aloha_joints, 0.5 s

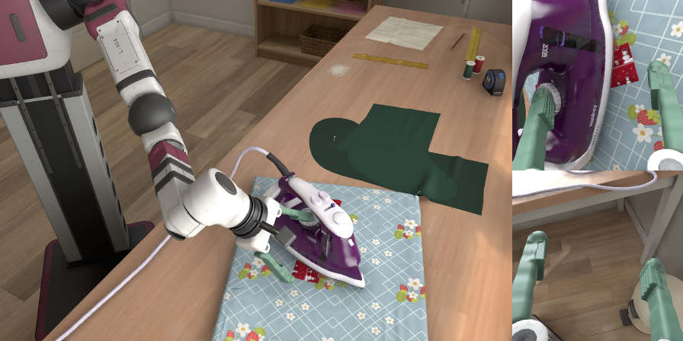R joints -3 40 86 -84 44 -45, 465 -286 88, 71 54 -46, 41 -84 -35, 100. L joints 47 19 37 -22 -83 46, 544 471 76, 1 65 -76, 70 -54 -46, 100. Torso joints 709. Camera 1037 276 685, -75 19 -63, 27 96 -2
[0.815, 0.331, 0.646, -0.388, -1.456, 0.799, 1.00, -0.056, 0.695, 1.505, -1.472, 0.772, -0.787, 1.00, 0.709]

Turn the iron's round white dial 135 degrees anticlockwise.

[0.700, 0.342, 0.947, -0.295, -1.578, 0.535, 1.00, -0.057, 0.695, 1.505, -1.472, 0.771, -0.786, 1.00, 0.709]
